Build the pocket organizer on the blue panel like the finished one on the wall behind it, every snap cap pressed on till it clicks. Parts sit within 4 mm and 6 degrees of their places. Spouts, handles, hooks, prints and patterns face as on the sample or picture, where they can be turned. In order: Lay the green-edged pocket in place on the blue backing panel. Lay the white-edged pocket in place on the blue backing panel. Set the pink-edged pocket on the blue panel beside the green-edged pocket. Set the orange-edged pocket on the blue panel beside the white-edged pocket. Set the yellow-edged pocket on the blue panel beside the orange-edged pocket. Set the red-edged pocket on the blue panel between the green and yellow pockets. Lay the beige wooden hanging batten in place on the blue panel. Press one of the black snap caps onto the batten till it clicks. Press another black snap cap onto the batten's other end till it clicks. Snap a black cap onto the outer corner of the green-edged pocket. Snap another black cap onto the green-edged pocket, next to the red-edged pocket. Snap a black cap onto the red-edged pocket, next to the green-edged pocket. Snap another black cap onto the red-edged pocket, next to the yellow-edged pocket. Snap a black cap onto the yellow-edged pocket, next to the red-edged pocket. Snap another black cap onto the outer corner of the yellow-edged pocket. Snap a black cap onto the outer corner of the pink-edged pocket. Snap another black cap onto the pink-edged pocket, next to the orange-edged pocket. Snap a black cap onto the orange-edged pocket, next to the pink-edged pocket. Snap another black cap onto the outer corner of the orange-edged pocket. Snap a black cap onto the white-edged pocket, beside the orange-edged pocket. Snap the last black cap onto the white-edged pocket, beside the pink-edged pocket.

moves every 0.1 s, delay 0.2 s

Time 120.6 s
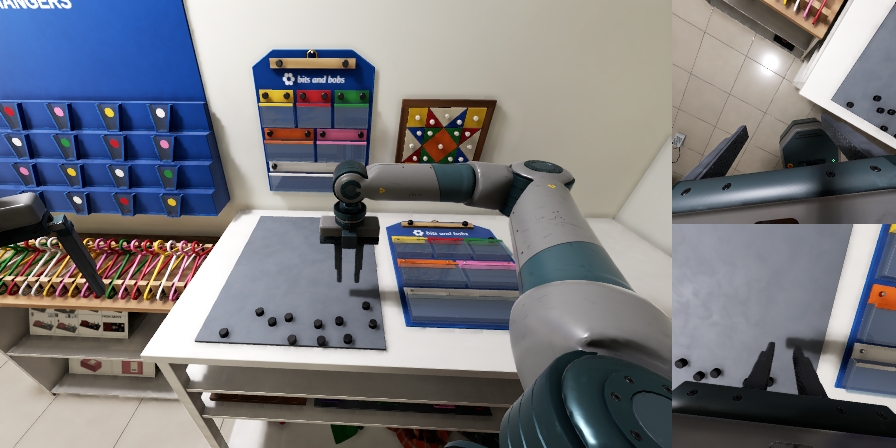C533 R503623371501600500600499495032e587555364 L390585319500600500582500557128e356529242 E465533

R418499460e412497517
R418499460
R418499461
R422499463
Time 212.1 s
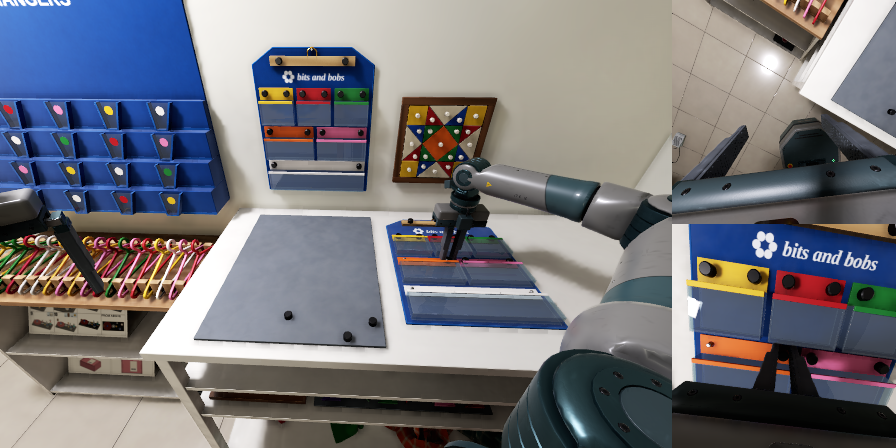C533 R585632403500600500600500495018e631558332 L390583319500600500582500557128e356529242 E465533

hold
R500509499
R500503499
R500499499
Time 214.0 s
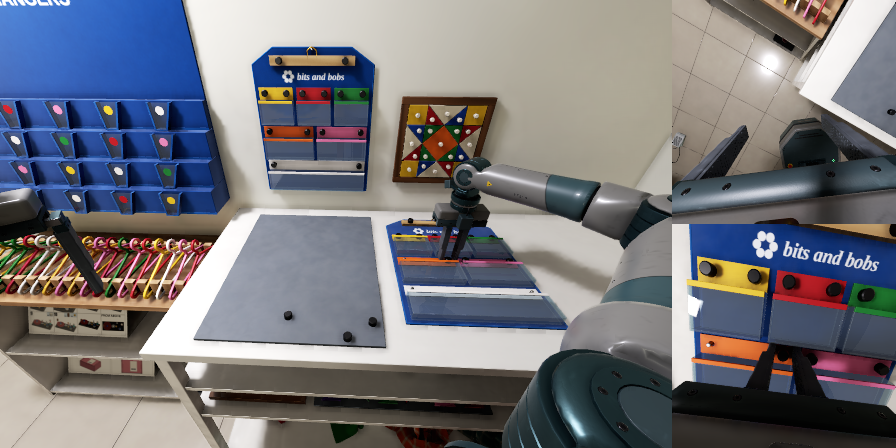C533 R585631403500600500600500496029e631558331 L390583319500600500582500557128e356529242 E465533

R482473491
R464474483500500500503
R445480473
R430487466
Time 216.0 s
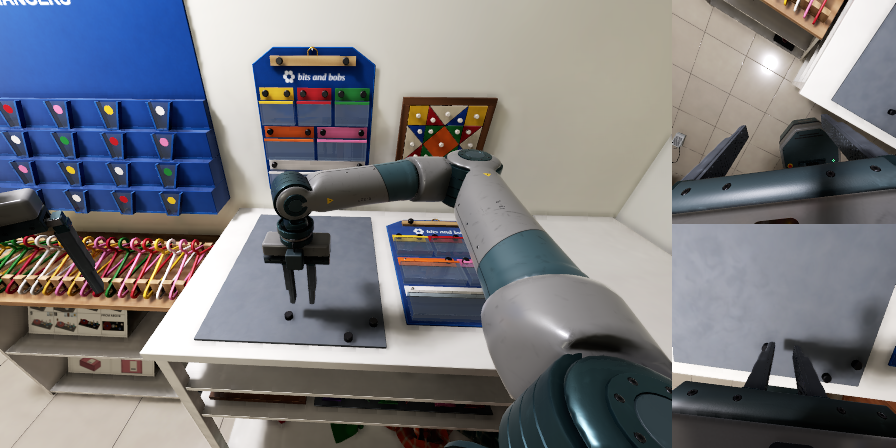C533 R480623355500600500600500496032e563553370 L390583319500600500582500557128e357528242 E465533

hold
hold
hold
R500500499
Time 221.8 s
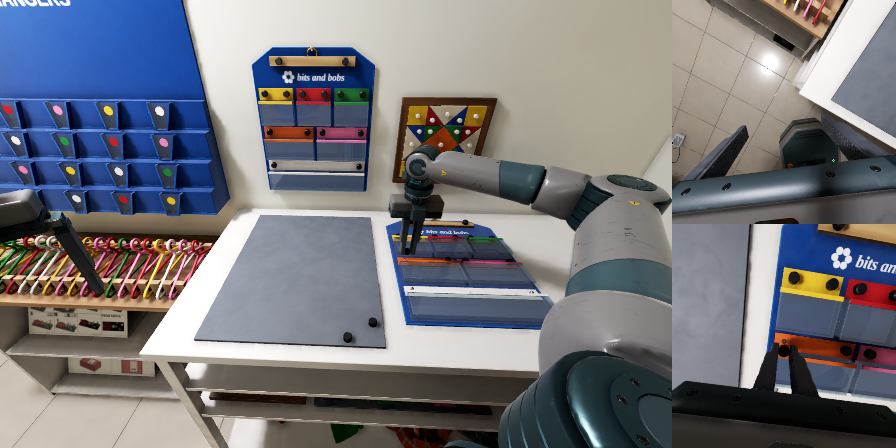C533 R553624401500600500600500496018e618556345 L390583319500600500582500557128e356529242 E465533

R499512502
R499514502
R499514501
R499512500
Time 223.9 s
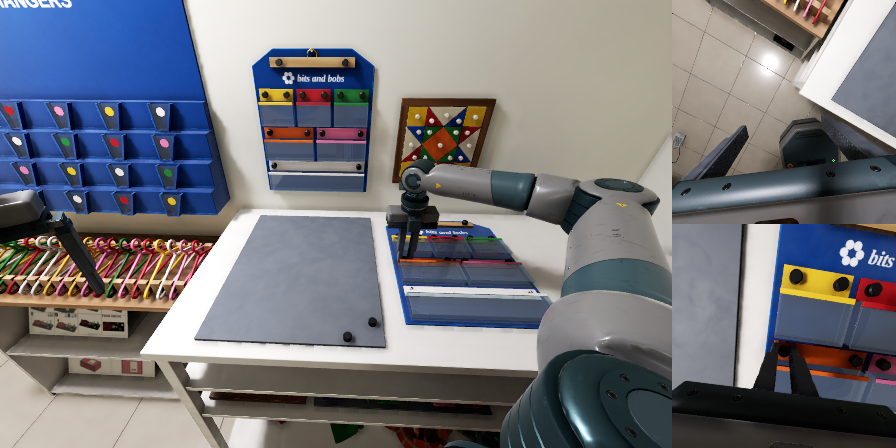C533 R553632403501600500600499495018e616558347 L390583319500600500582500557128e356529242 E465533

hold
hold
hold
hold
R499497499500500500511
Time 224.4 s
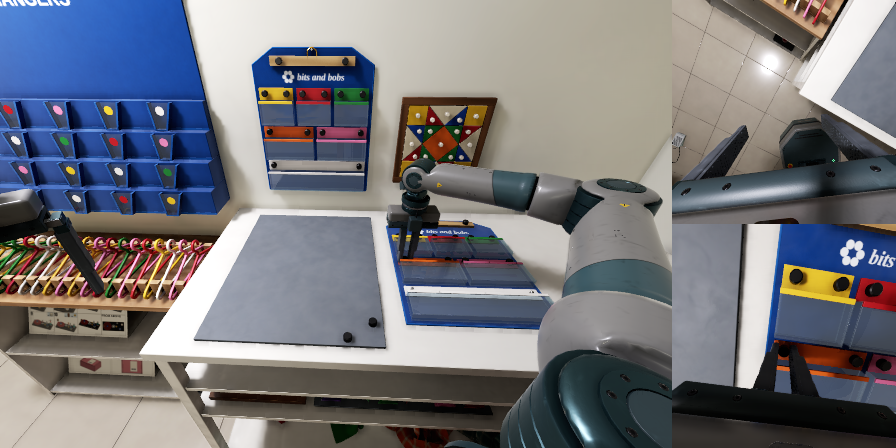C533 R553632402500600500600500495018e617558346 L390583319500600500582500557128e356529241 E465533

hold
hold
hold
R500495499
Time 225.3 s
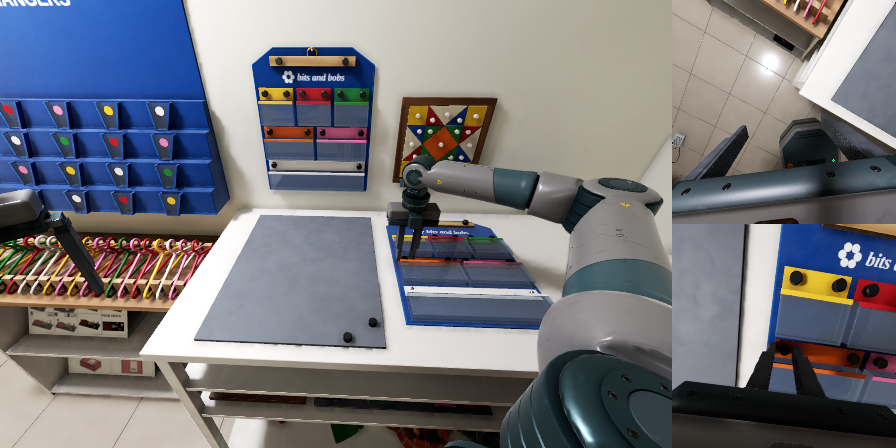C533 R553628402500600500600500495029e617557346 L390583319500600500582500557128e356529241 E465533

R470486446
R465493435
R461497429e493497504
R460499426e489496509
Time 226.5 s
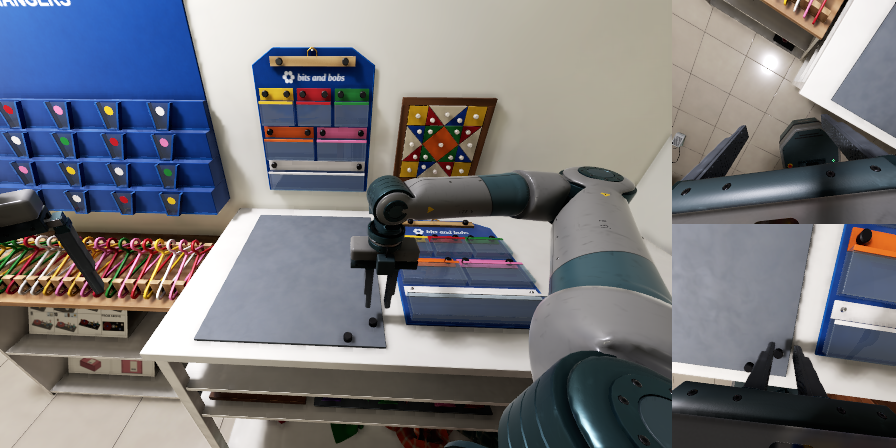C533 R524624351500600500600500495032e608555353 L390583319500600500582500557128e356529242 E465533

hold
hold
hold
hold
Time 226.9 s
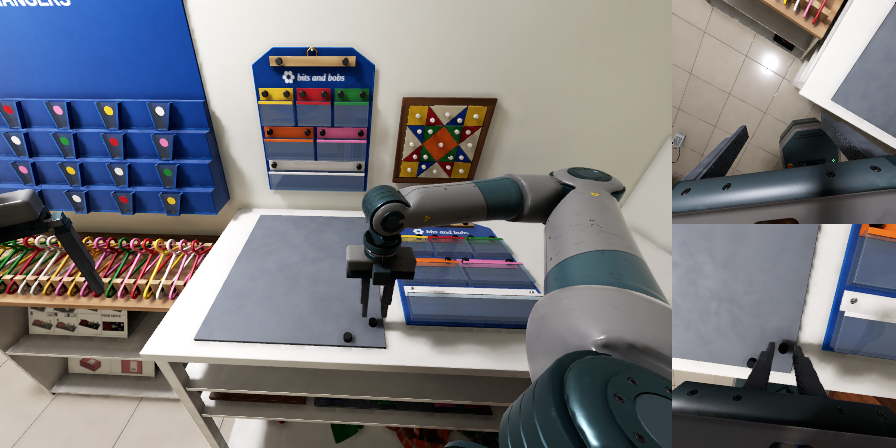C533 R523626349500600500600500495032e608556353 L390583319500600500582500557128e356529242 E465533

R500502497
R500506496
R500511495
R499515495
R499514496
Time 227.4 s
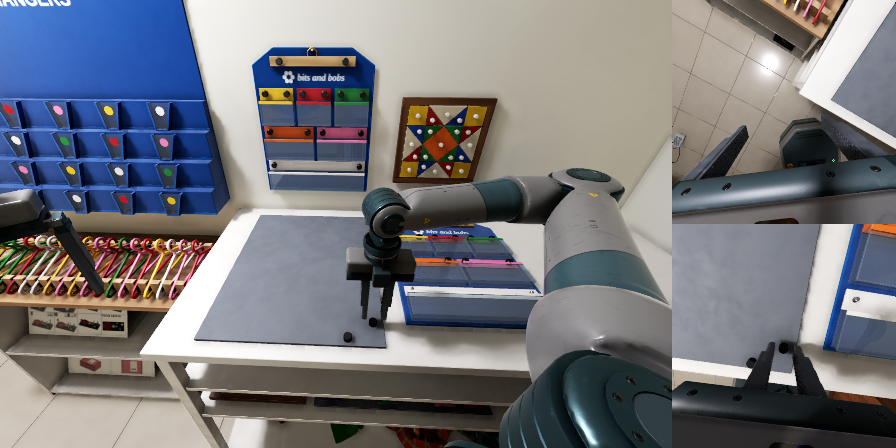C533 R523628349500600500600500495032e608556353 L390583319500600500582500557128e356529242 E465533

R500511497
R500506499
hold
R500500499
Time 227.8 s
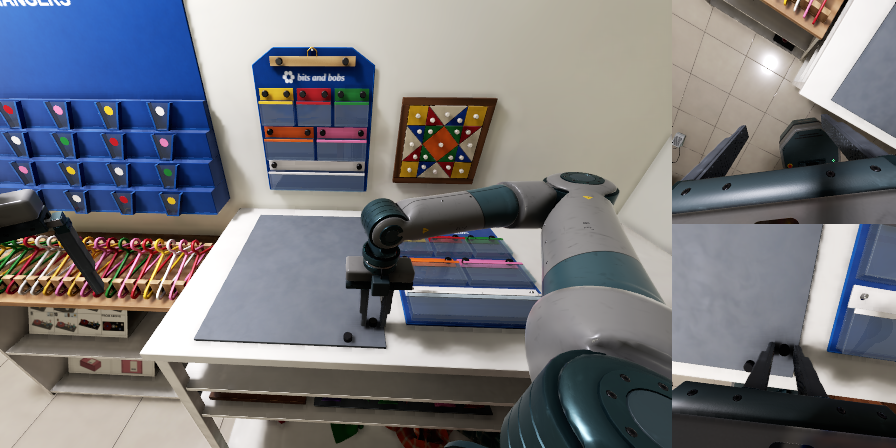C533 R523632348500600500600500495032e607558353 L390583319500600500582500557128e356529242 E465533

R500499499501500500468
hold
hold
hold
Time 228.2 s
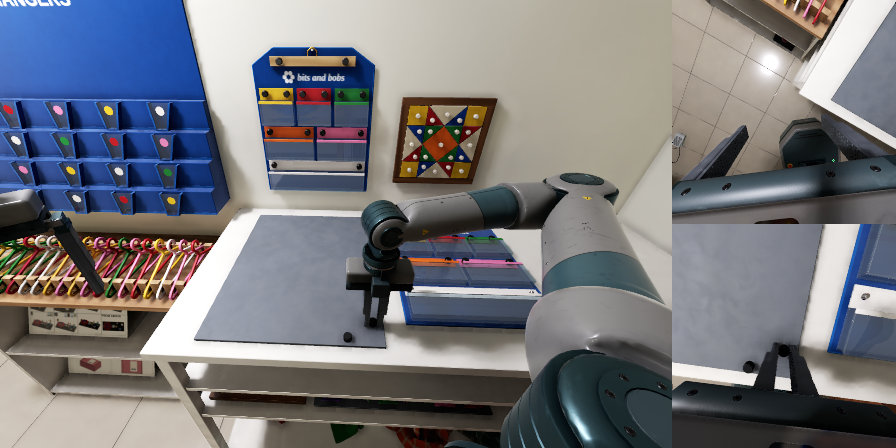C533 R523632348500600500600500495018e607558353 L390583319500600500582500557128e356529242 E465533

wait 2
R500493499
R501485500
R507476504
R515471511
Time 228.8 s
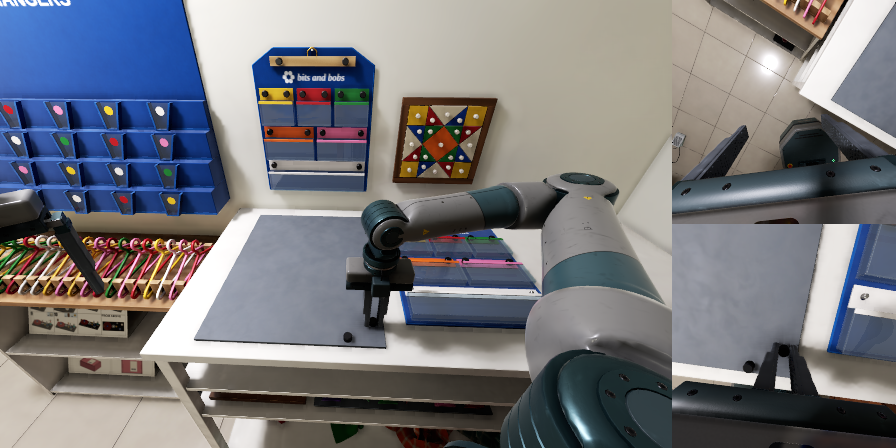C533 R523631348500600501600500495018e608558353 L390583319500600500582500557128e356529242 E465533

R531473524
R545480535
R553488541
R554495542
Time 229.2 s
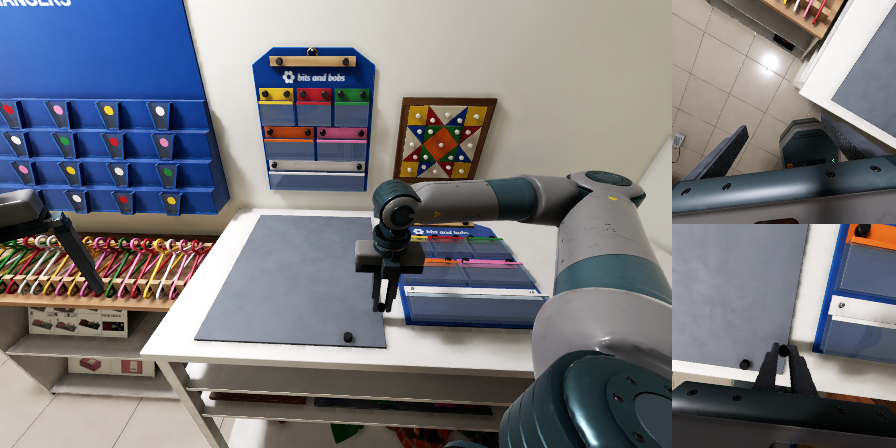C533 R532622355500600500600500495018e616556347 L390583319500600500582500557128e356529242 E465533

R547499537
R538502531
R526504522
R516505514
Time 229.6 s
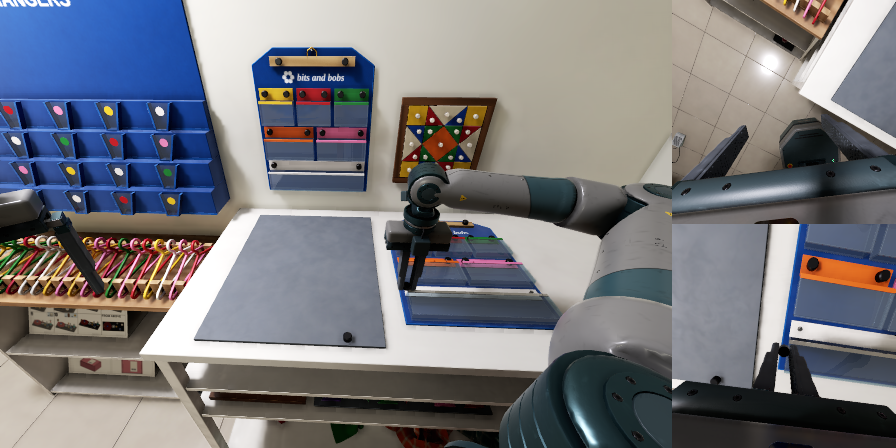C533 R548622368499600500600501495018e627557337 L390583319500600500582500557128e356529242 E465533

hold
hold
hold
R500499499
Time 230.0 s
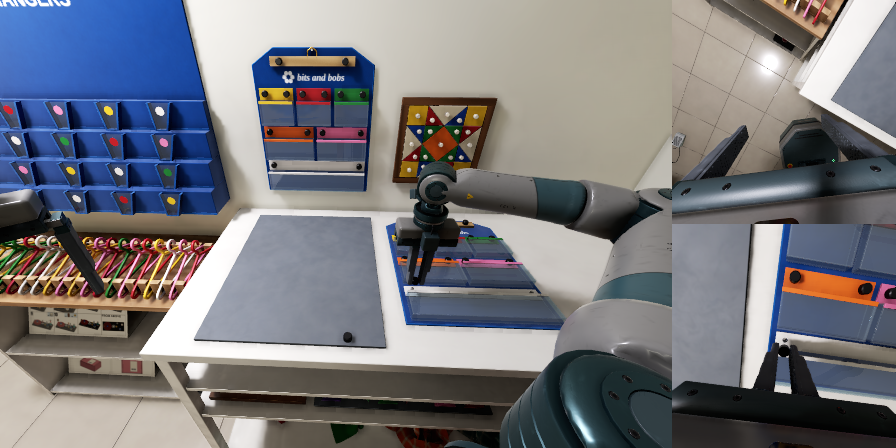C533 R552623372500600500600500496018e628557335 L390583319500600500582500557128e356529242 E465533

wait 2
R500503500
R500507502
R500512503
R499514504
R500515502
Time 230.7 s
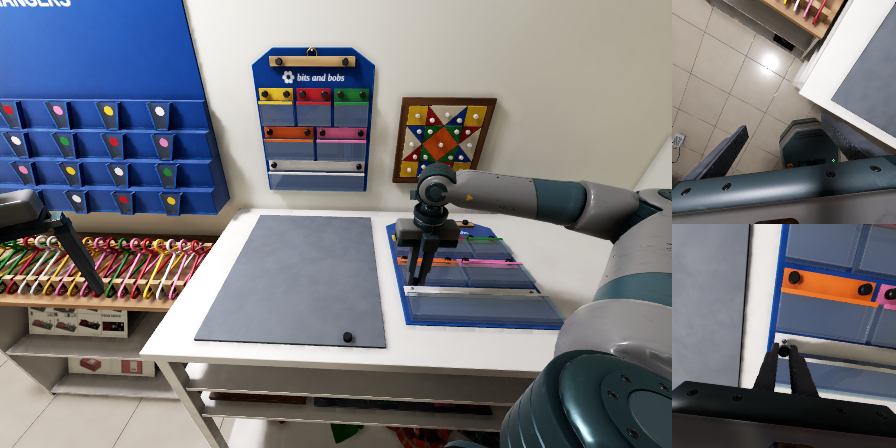C533 R552625372500600500600500495018e628557335 L390583319500600500582500557128e356529242 E465533

R500513501
R500511499
R500509499
R499506499
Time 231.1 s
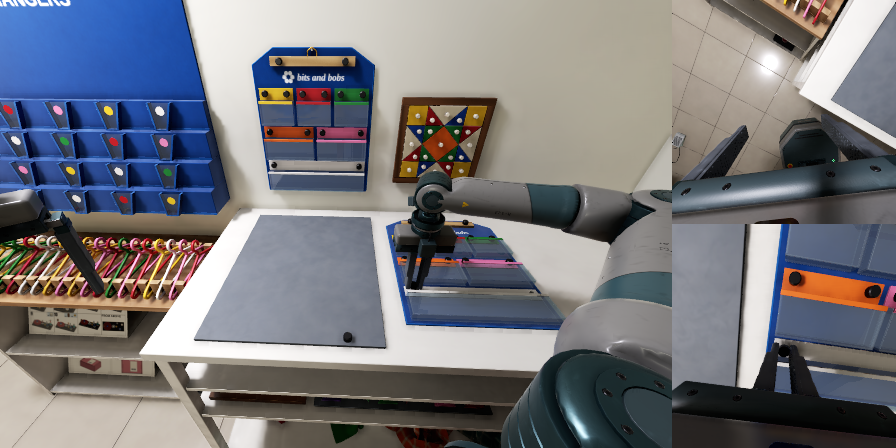C533 R552630373500600500600500495018e628558335 L390583319500600500582500557128e356529242 E465533

hold
hold
hold
R500504499
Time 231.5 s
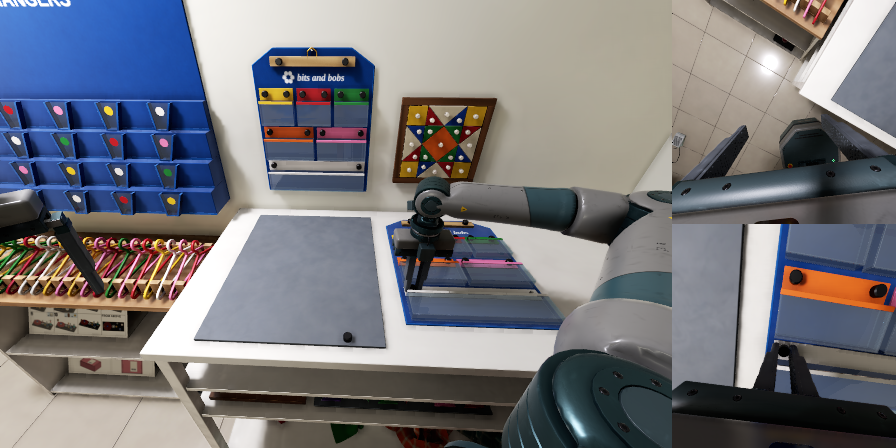C533 R552632374500600501600500495018e628558336 L390583319500600500582500557128e356529242 E465533

R500508499
R500512499
R500515499
R500515499
hold
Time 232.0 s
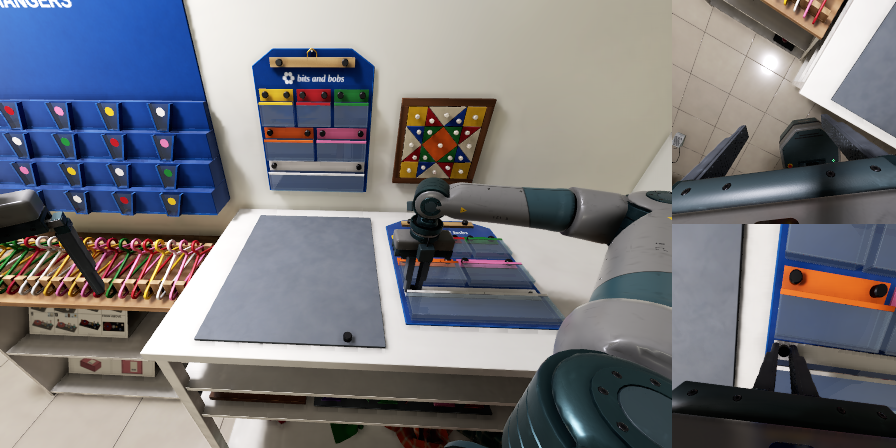C533 R552632374500600501600500495018e628558337 L390583319500600500582500557128e356529243 E465533

R500508499
R500502499499500500500
R500499499
R500497499
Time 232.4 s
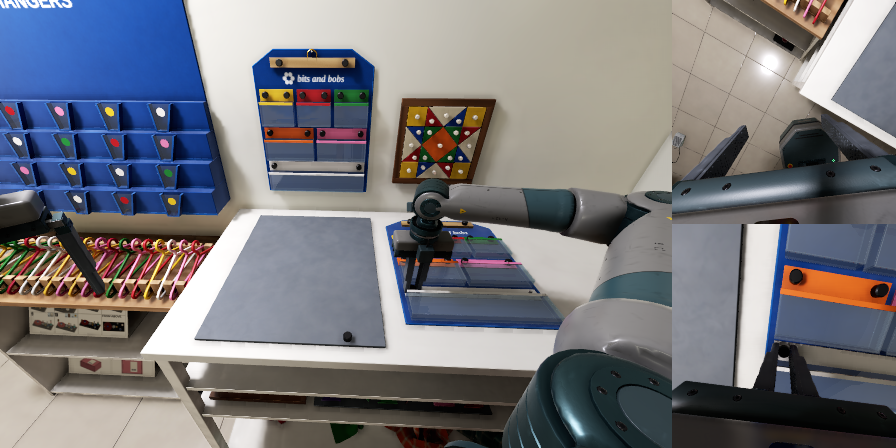C533 R552633374500600501600500495018e628558336 L390584319500600500582500557128e356529243 E465533

R500496499
hold
hold
hold
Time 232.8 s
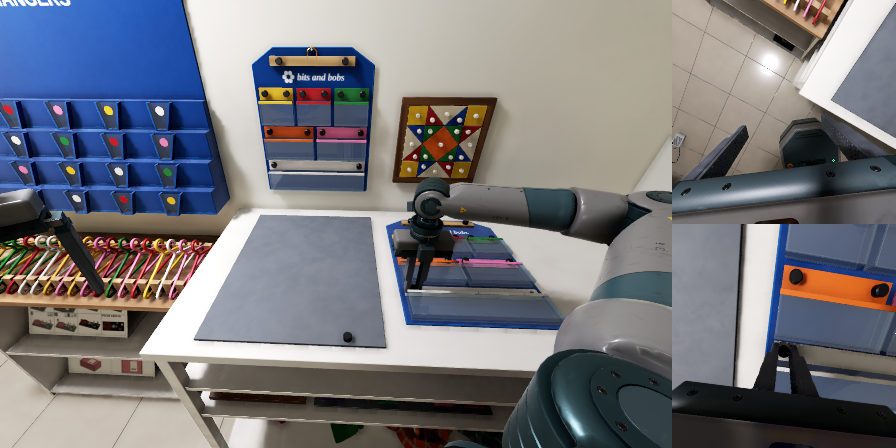C533 R552633373500600500600500495018e628558335 L390583319500600500582500557128e356529242 E465533

R500496499500500500511
R500497499
hold
hold
R500496499
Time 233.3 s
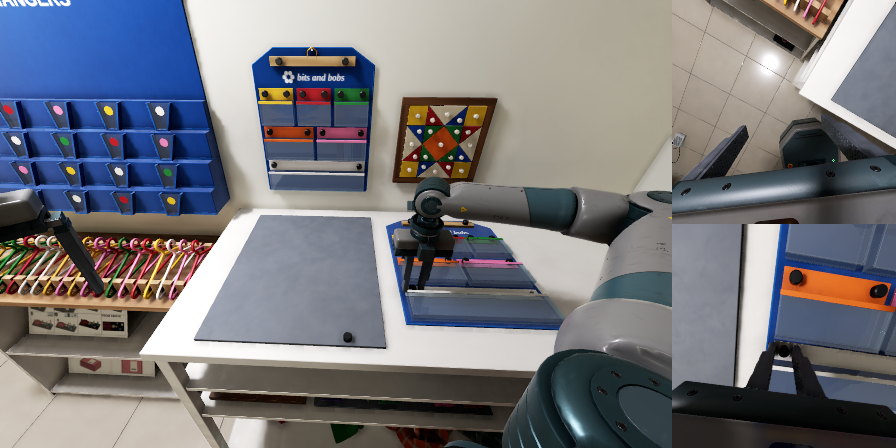C533 R552632374500600500600500495029e628558335 L390583319500600500582500557128e356529242 E465533

R499489499
R495480495
R487472489
R474472477500500500503
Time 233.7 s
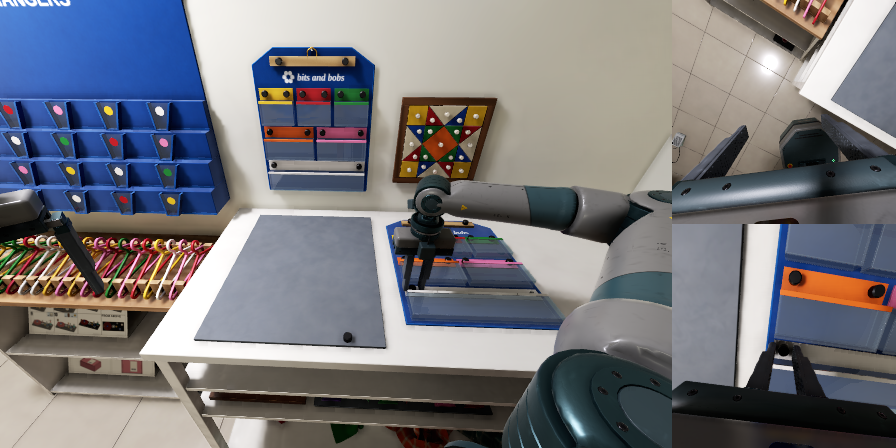C533 R552629373500600500600500495029e628558335 L390583319500600500582500557128e356529242 E465533

R457479465e476492524 Le501500502
R444487454
R436493448
R435497446
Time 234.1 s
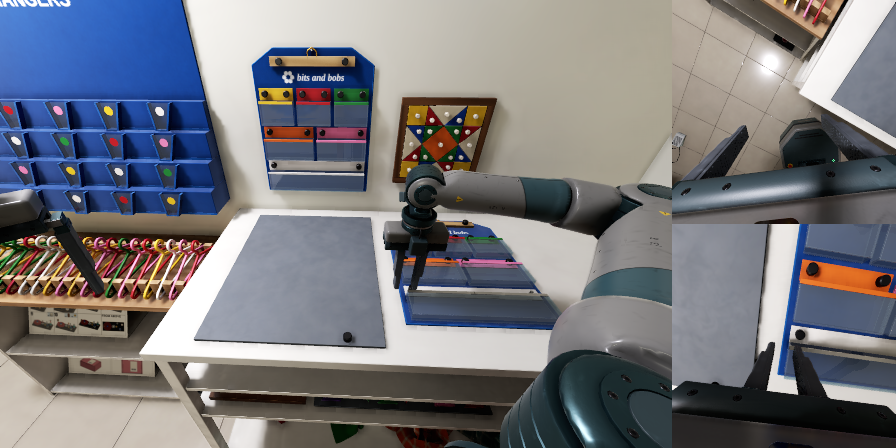C533 R539622364500600501600500495032e621556342 L390583319500600500582500557128e356529242 E465533

R437500447
R444503453e439496539
R454506460e444495531
R466509470e456498522
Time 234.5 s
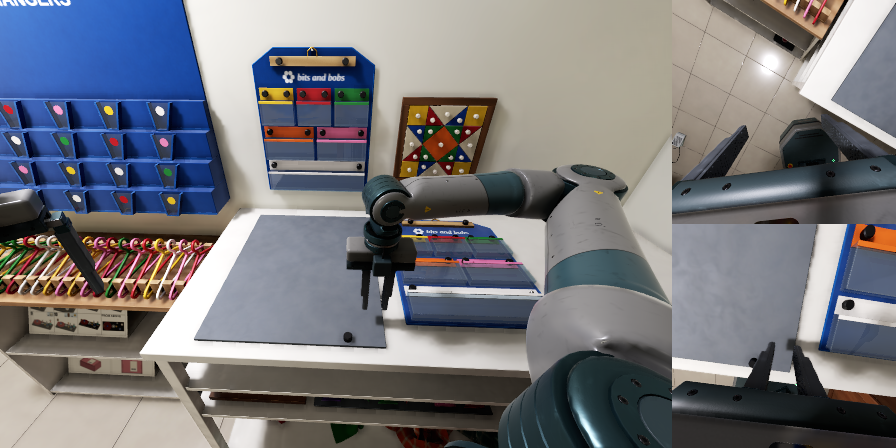C533 R519622348501600501600499495032e603554356 L390583319500600500582500557128e356529242 E465533

R479510481
R488508489
hold
hold
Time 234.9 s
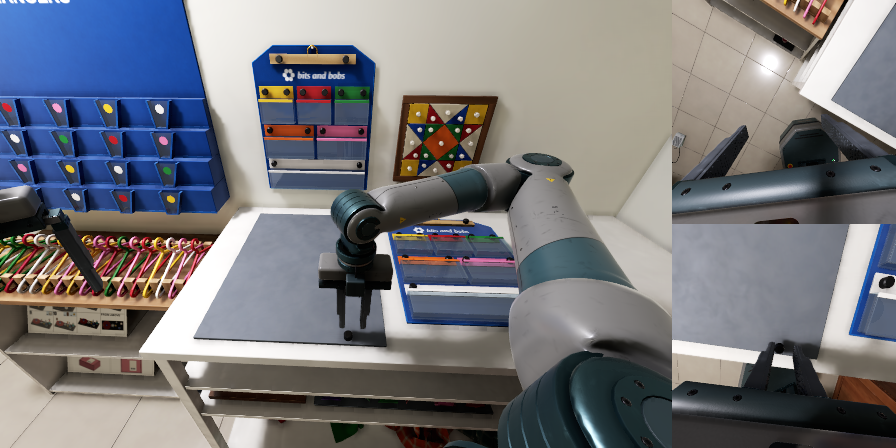C533 R510623340500600500600500495032e591552362 L390582319500600500582500557128e357528242 E465533

hold
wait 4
R501500500
hold
hold
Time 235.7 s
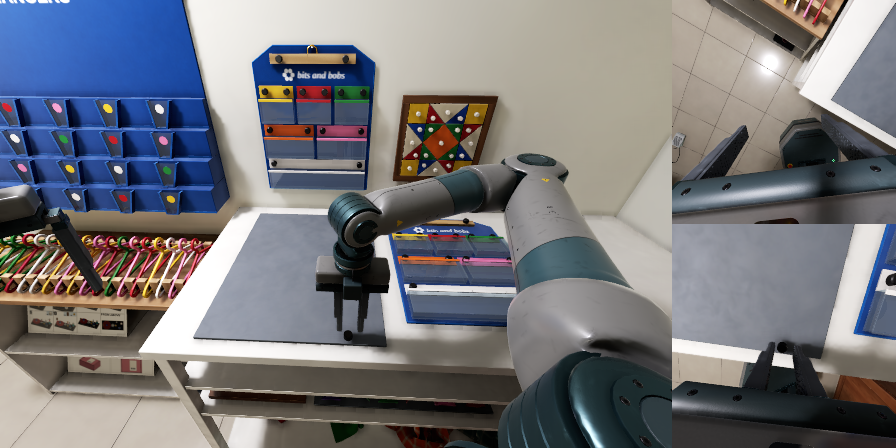C533 R509624340500600500600500495032e591553363 L390582319500600500582500557128e356528242 E465533

hold
R499502498e497498501 Le499497502
R498506496
R497512495
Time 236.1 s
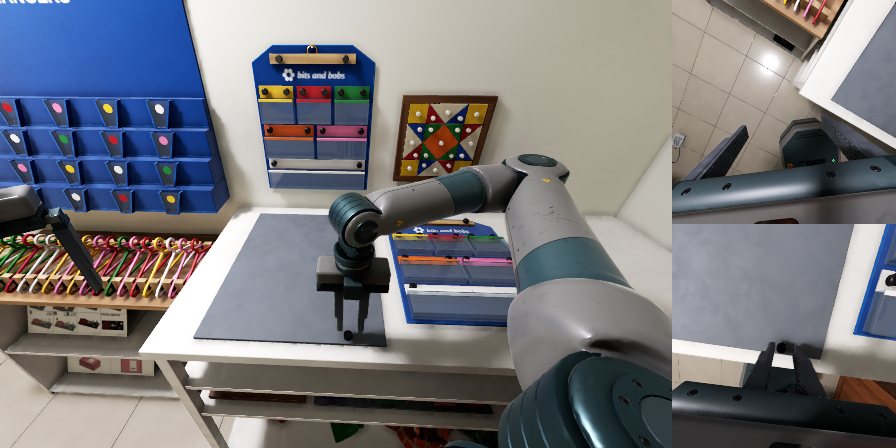C533 R509625340500600500600500495032e591553362 L390582319500600500582500557128e356528242 E465533

R497516495
R498515496
R499510498
R500506498
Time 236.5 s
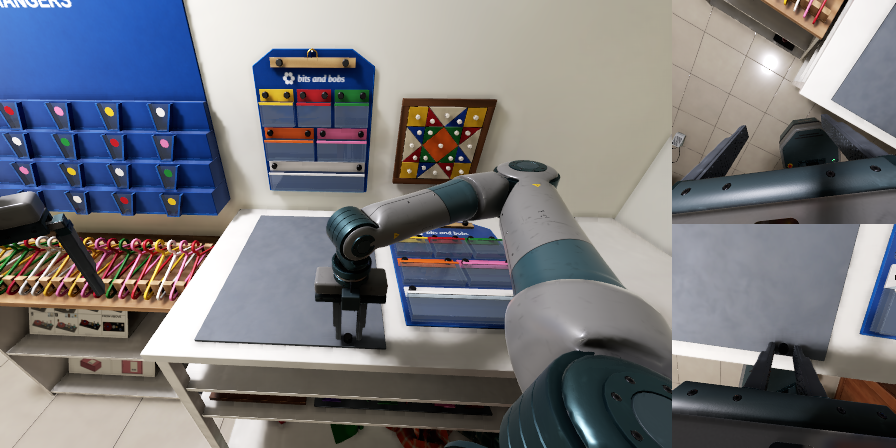C533 R508631339500600500600500495032e589557363 L390584319500600500582500557128e356529242 E465533

hold
hold
R500499499499500500468
hold
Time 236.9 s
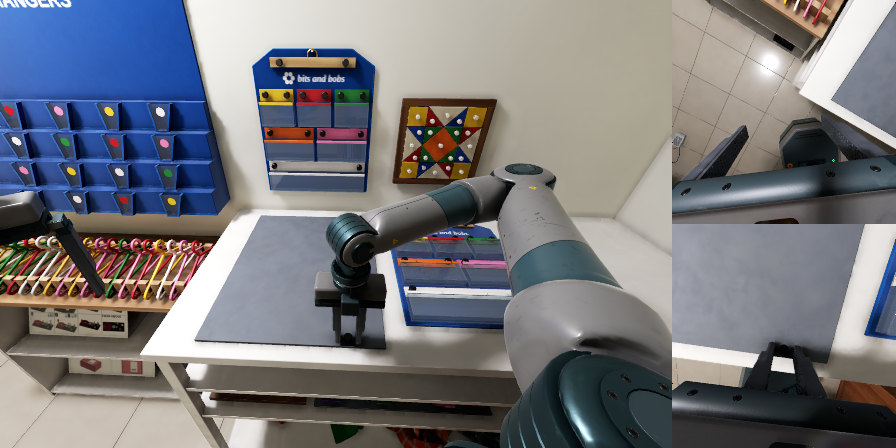C533 R508633339500600500600500495032e589558363 L390584319500600500582500557128e356529242 E465533

hold
hold
hold
hold
R500493499
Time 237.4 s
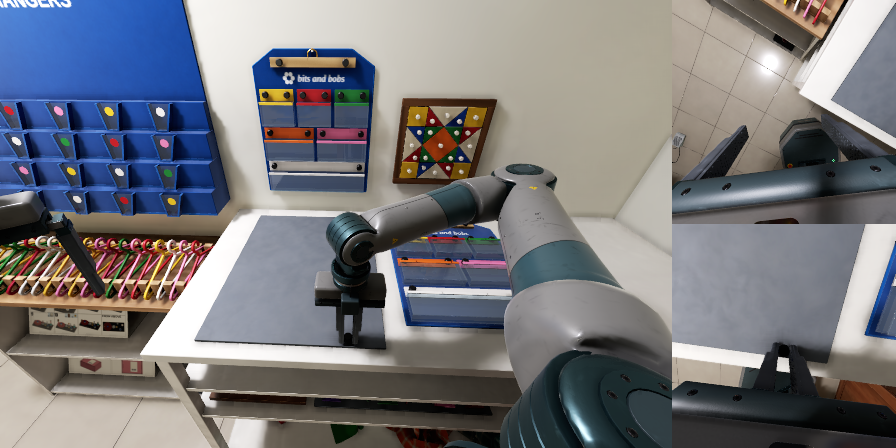C533 R508633339500600499600500495018e589558363 L390584319500600500582500557128e356529242 E465533

R501486500
R508476502
R519471506
R538474514
R556480520
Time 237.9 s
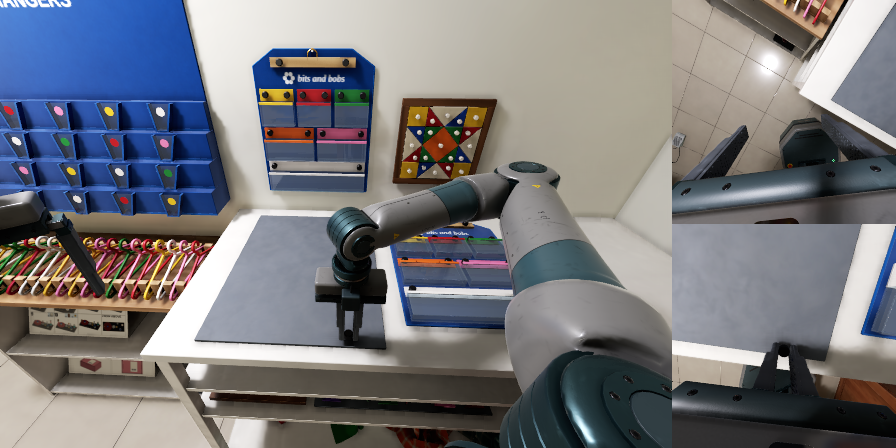C533 R510628339500600499600500495018e593555362 L390584319500600500582500557128e356529242 E465533

R570489524
R578494525
R581498525
R583499524
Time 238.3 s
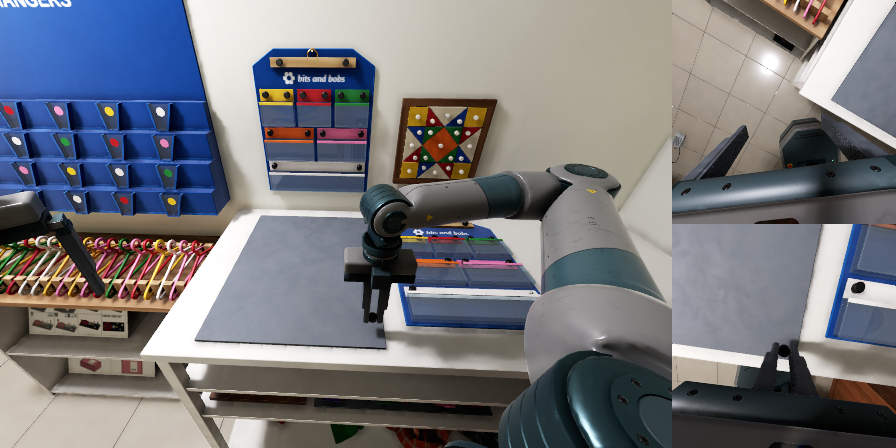C533 R528622346499600499600501495018e616555347 L390584319500600500582500557128e356529242 E465533

R583499522e558509431
R584499521e550511431
R585499519e541513433
R585499517501500499500
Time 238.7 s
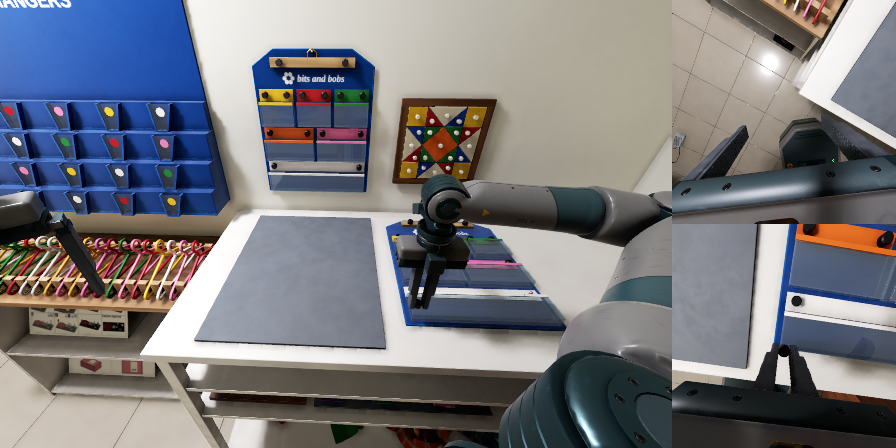C533 R555622354499600499600501495018e637558323 L390584319500600500582500557128e356529242 E465533

R585499516
R585500515e522509447
R585499514e516507455
R584499513e513505460
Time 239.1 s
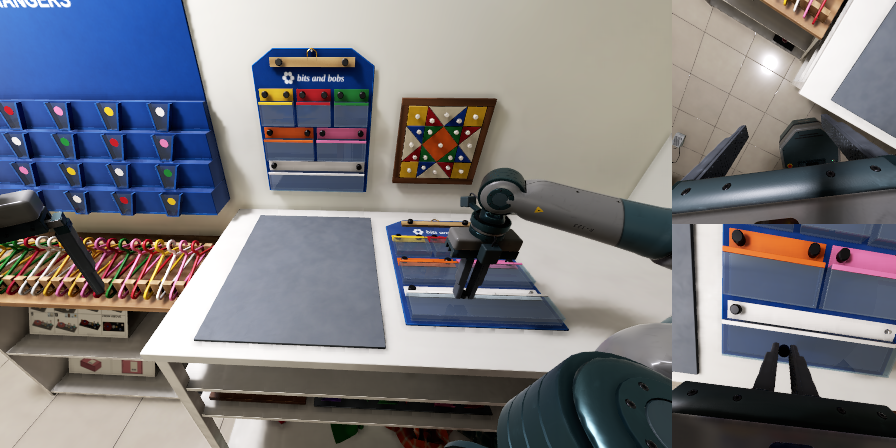C533 R583622360499600499600501495018e648561302 L390584319500600500582500557128e356529242 E465533

R579499512e509504469
R572500511e506504477
R560501510
R548502509
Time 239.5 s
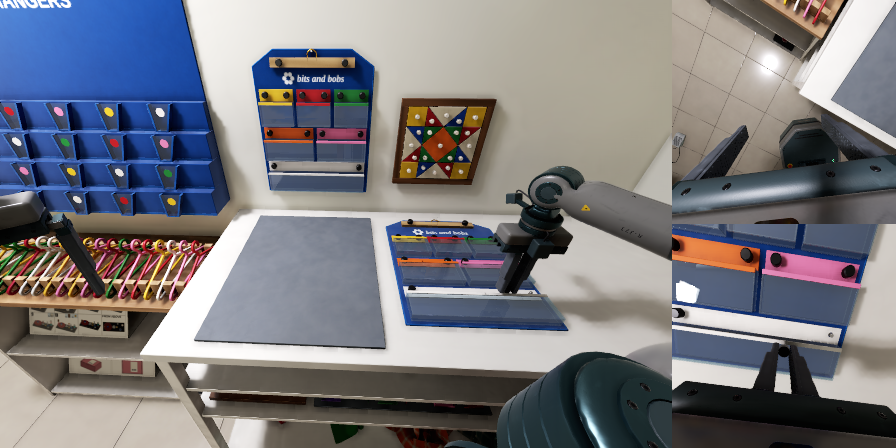C533 R611622365499600499600501495018e651564289 L390584319500600500582500557128e355529242 E465533

R533504507
R519505505
R509504502
hold
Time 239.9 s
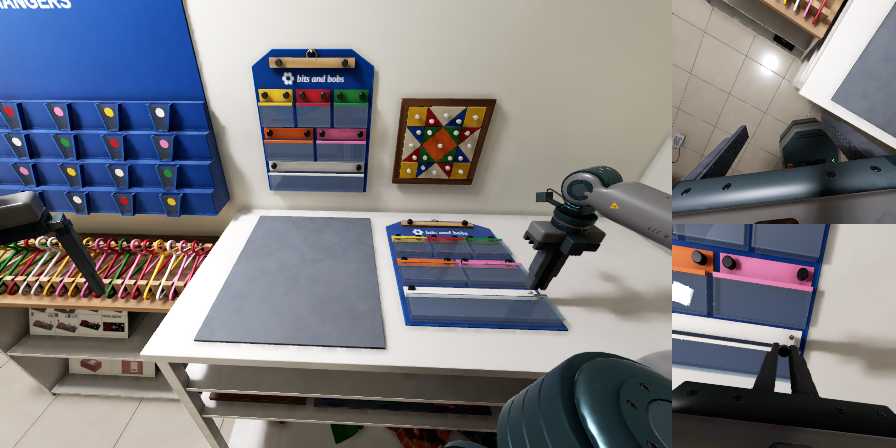C533 R626624367499600499600500495018e652564287 L389584319500600500582500557128e355529242 E465533

R501499500
hold
hold
hold
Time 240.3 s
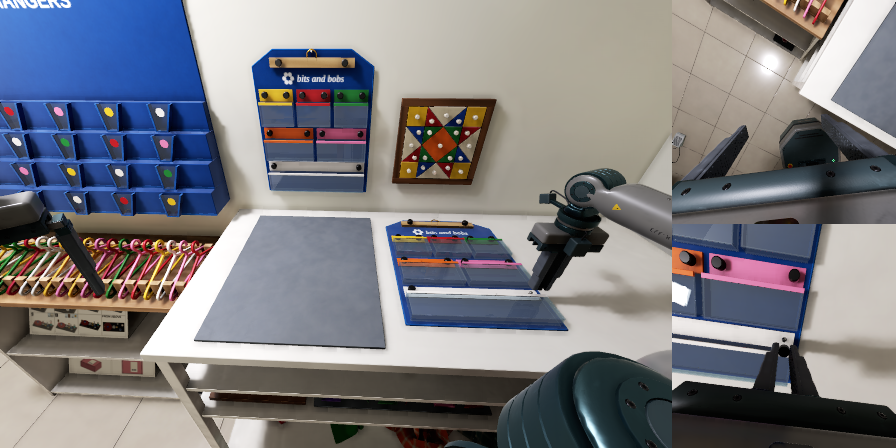C533 R628625368500600499600500495018e652563287 L389584319500600500582500557128e355529242 E465533

hold
hold
R499498498
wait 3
R500503500
R500507502
R500511504
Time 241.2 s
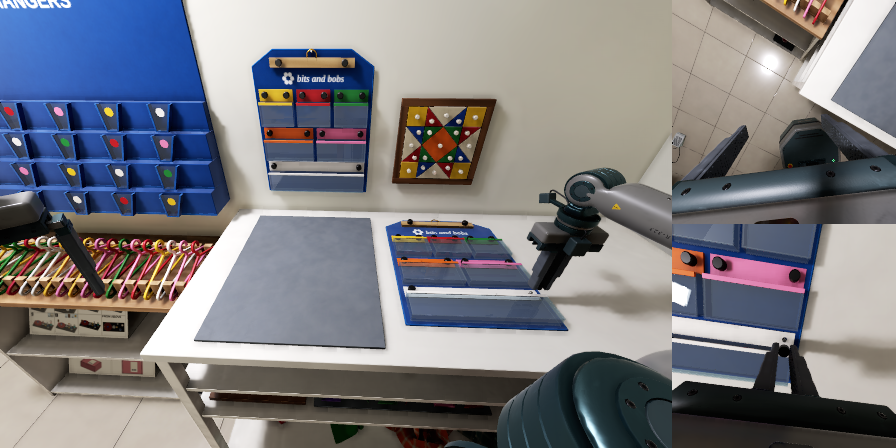C533 R628624368500600499600500495018e652563287 L389584319500600500582500557128e355529242 E465533

R500513505
R500513503
R500512501e499505503
R500511500
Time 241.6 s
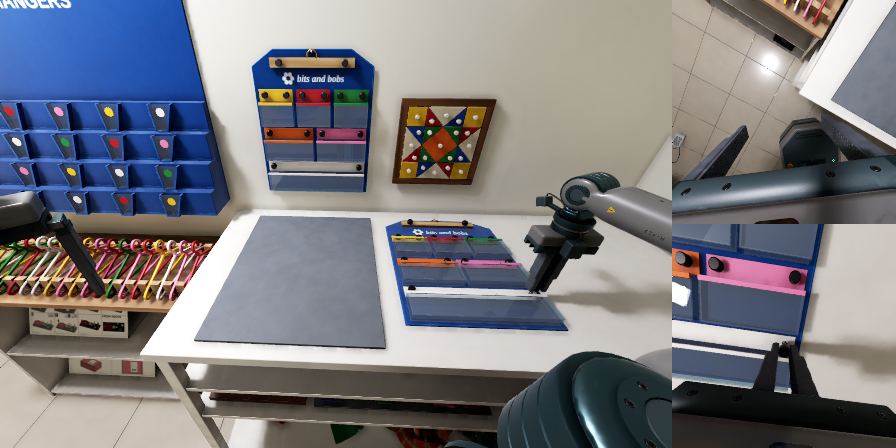C533 R628628369500600499600500495018e652563288 L389584319500600500582500557128e355529242 E465533

R500509499
R500506499
hold
hold
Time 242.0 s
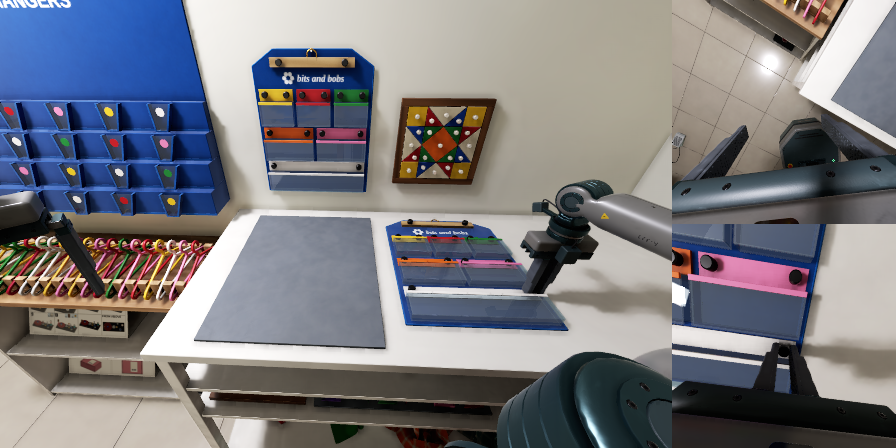C533 R628632370500600499600500495018e652564288 L389584319500600500582500557128e355529242 E465533

hold
R500504499
R500508499
R500512499
R500514499
